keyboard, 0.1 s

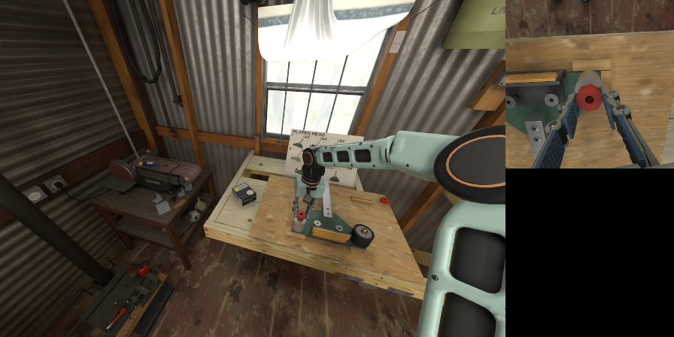R 203 560 463, 0 100 2, -100 0 7, 36. Base. Camera 688, 0 58 81, 100 0 0

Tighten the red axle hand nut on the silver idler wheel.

> e12 x10
